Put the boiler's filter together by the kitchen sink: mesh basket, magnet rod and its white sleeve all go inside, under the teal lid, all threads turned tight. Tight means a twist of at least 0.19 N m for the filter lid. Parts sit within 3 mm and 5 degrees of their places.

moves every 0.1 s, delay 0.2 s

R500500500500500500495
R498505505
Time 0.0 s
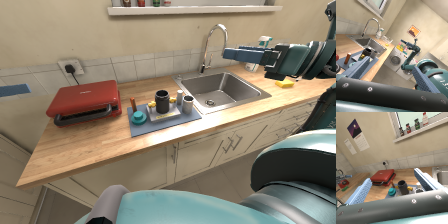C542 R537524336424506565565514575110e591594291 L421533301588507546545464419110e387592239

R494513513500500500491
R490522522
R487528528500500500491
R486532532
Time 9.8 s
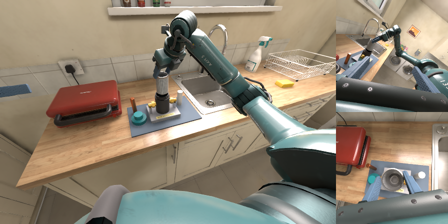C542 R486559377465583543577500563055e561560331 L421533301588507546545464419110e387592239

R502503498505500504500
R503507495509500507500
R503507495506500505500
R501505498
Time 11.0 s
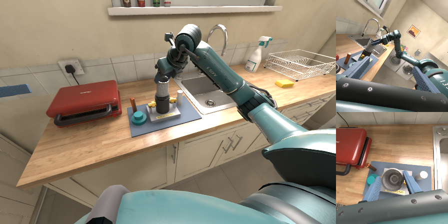C542 R487564376464581545577499564055e563563329 L421533301588507546545464419110e387592239

R500526500
R500528500
R500524500
R500517500
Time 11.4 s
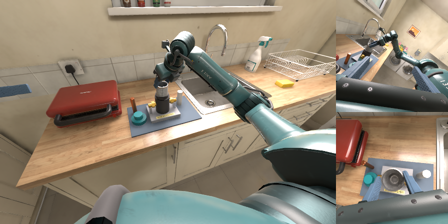C542 R486574377465583544577499563055e565568327 L421533301588507546545464419110e387592239

R500511500
R500507500
hold
hold
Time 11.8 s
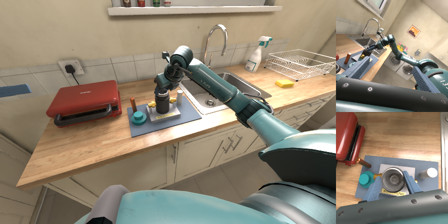C542 R486581377465583544577499563055e566571326 L421533301588507546545464419110e387592239

R501501500500500499513
hold
R499500500
hold
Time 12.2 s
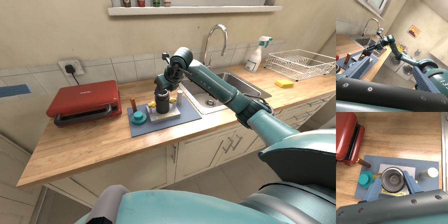C542 R486581377465583544577499563065e566571326 L421533301588507546545464419110e387592239

hold
hold
hold
R496486500
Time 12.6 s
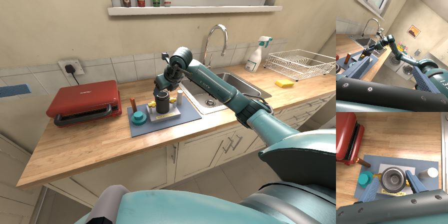C542 R486581377466583544577499563068e566571326 L421533301588507546545464419110e387592239

R489475500500500500492
R471480500500500501500
R454492500500500501483
R445500500501500501500
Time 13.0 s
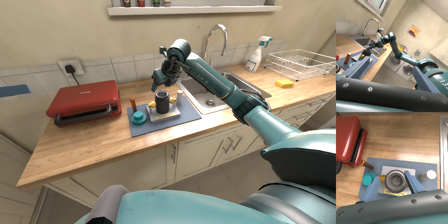C542 R480574377465583544577499563060e560567329 L421533301588507546545464419110e387592239

R445504500502500502489
R447510500
R452517500501500502500
R467523500
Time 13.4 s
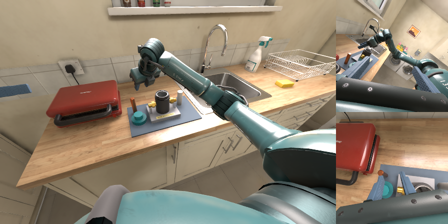C542 R457575377464582545577500563041e540565331 L421533301588507546545464419110e387592239

R484525500501500501500
R495516500
hold
hold
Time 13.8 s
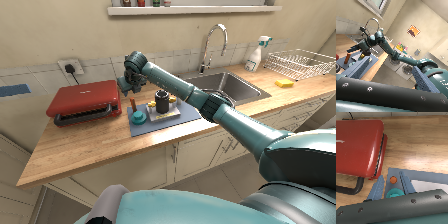C542 R447584377463581545577500563041e534568329 L421533301588507546545464419110e387592239

hold
R502510500500499501500e503509497
R502518500
R502516500
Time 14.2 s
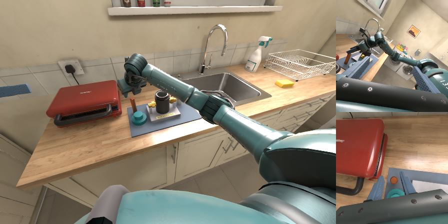C542 R448585377462581545577500564041e535569328 L421533301588507546545464419110e387592239

R500509500
R500504500
hold
hold
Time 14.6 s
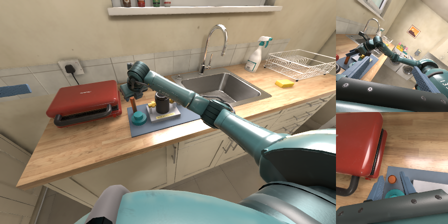C542 R448590377461581545577501564041e536572327 L421533301588507546545464419110e387592239

hold
R500500500500500500472
hold
hold
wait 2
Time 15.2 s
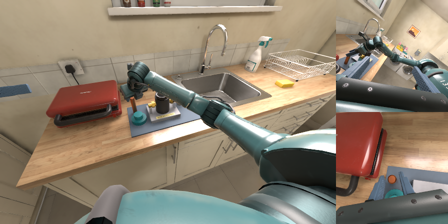C542 R448590377461580545577501564027e536572327 L421533301588507546545464419110e387592239

hold
hold
hold
R500490500
R500477500
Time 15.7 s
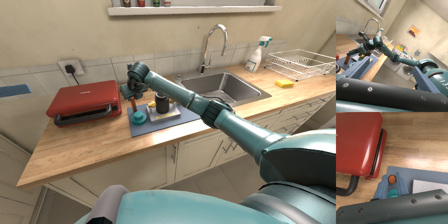C542 R448590377461580545577501564021e536572327 L421533301588507546545464419110e387592239

R499460500
R500450499501501500500
R503444500501502500500
R508445500500503501500
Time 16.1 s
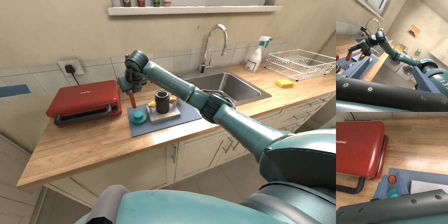C542 R448576377462581546577500564021e534564330 L421533301588507546545464419110e387592239

R521452500500503501500
R534461501500502500500
R546475501500502500500e528497504
R552488500500503500500
